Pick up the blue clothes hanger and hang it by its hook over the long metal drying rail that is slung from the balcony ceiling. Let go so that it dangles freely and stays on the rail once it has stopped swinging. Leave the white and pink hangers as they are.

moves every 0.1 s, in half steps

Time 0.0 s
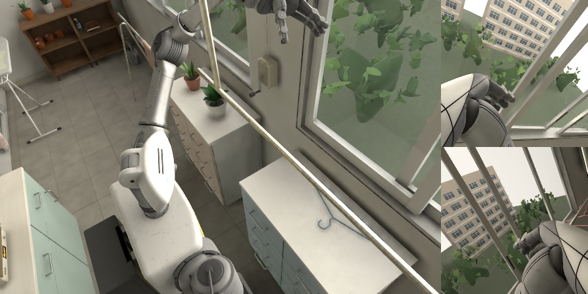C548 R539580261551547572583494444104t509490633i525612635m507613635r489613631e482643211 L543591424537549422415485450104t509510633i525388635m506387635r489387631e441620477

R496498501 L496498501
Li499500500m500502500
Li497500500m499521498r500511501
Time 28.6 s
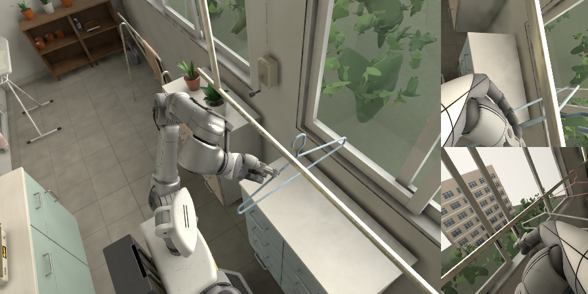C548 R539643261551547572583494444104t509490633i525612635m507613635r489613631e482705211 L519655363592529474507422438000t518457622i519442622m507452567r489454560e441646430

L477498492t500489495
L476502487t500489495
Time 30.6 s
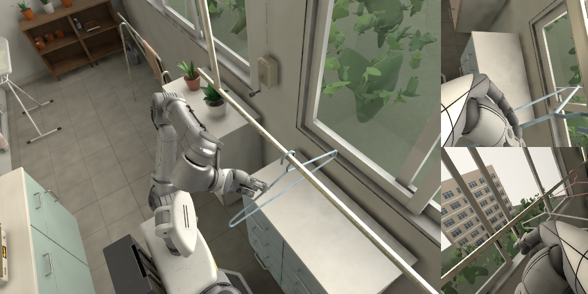C548 R539643261551547572583494444104t509490633i525612635m507613635r489613631e482705211 L512665359592529474506423436000t518458622i519441623m507452567r489454560e439646430

Lt500502500i500499500
Li500498500
Lt499506500i499494501m500501506r500502505
Lt499509500i499491501m500502509
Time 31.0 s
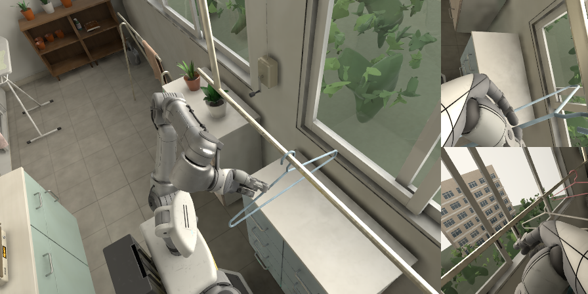C548 R539643261551547572583494444104t509490633i525612635m507613635r489613631e482705211 L512665359592529474506423436000t518460622i519438623m507452568r489454561e439646430

Lt498511500i498488501m500501509r500501506
Lt499509500m500500507r500501506
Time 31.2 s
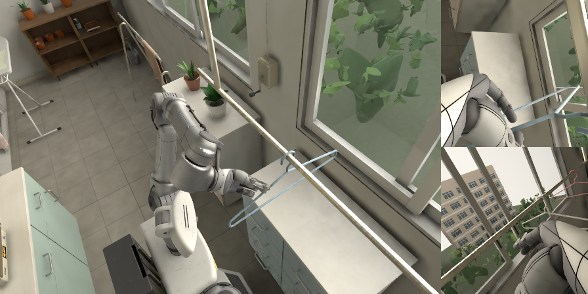C548 R539643261551547572583494444104t509490633i525612635m507613635r489613631e482705211 L512665359592529474506423436008t517467622i518431624m507453575r489455565e439646430

Lt499506500r500501506
Lm500500503
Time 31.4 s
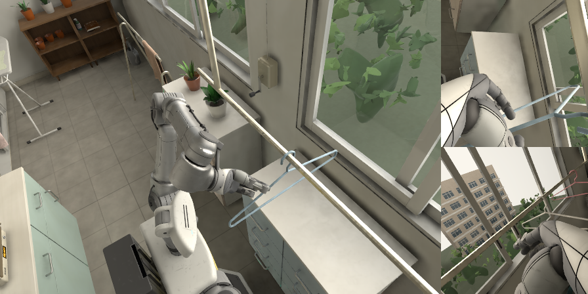C548 R539643261551547572583494444104t509490633i525612635m507613635r489613631e482705211 L512665359592529474506423436015t516471622i517427624m507453578r489456569e439646430

L495498503t500502500i500498500
L492498511t500503500i500498500
